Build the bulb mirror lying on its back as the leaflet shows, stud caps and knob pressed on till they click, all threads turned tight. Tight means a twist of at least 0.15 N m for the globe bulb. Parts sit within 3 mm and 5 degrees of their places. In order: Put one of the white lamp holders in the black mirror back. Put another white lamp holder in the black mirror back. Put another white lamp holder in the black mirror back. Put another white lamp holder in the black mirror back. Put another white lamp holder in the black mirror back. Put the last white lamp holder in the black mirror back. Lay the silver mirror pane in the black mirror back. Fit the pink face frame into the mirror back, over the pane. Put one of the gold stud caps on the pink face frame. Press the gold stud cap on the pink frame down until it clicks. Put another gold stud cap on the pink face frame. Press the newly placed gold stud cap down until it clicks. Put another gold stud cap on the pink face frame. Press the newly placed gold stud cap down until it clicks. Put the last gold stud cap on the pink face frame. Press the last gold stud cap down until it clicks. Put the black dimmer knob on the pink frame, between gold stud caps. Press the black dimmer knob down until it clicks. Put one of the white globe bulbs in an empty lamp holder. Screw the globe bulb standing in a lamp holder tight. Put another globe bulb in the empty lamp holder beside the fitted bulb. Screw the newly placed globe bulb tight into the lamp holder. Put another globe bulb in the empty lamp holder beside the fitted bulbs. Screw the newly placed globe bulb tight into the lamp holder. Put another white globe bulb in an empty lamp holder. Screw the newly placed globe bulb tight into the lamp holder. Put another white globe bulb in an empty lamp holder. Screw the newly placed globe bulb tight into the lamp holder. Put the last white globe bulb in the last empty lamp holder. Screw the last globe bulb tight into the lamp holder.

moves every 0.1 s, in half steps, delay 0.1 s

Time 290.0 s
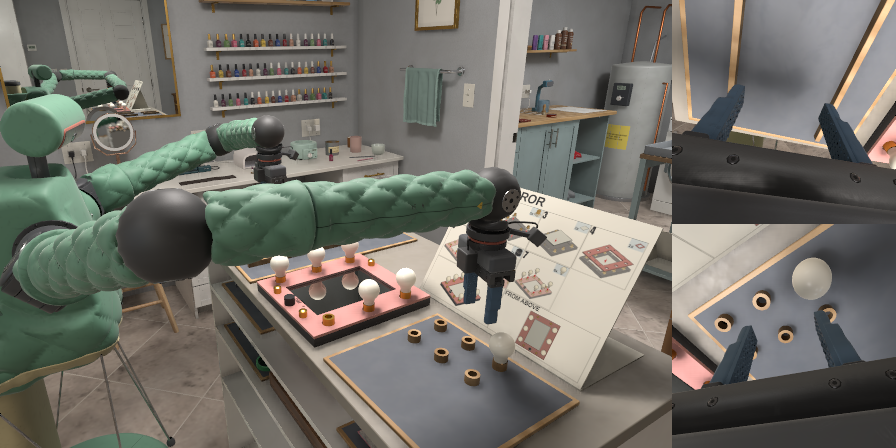C520 R564615432500600500532500405060e446555383 L453611572500600500553500415078e390579679

R535504469500464500500
R528508478500472500500
R518512485499480497500
R509506492499490497500
hold
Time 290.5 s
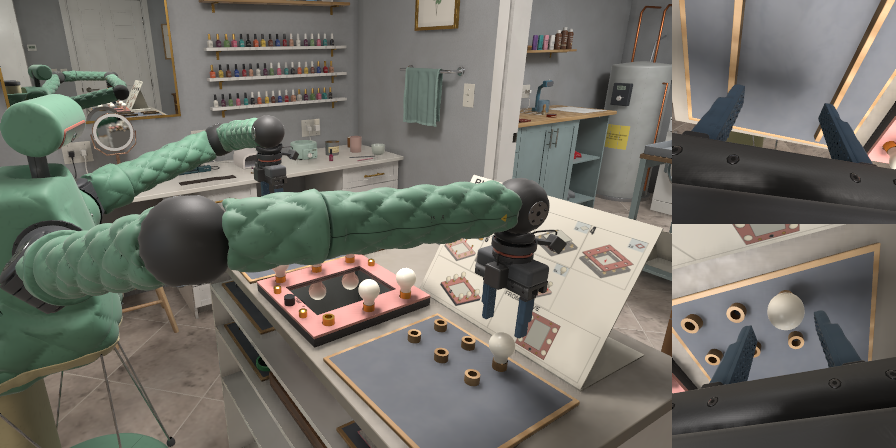C520 R571618426500600500553500415060e449558386 L453611572500600500553500415078e390579679

R497494501500500500500
hold
R496500501
R496516501
R496532501
